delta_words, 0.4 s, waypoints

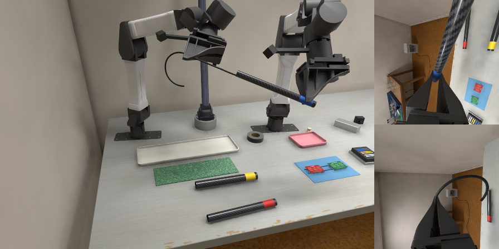R -7 129 615, -15 25 -96, -24 93 28, 1. L 280 222 549, -3 77 -64, -2 64 77, 15. Camera 1325, -1 46 89, 100 3 0

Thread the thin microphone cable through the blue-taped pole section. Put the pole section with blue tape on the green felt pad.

R right 43 down 16 near 13 tipright 1 close 1 L close 10
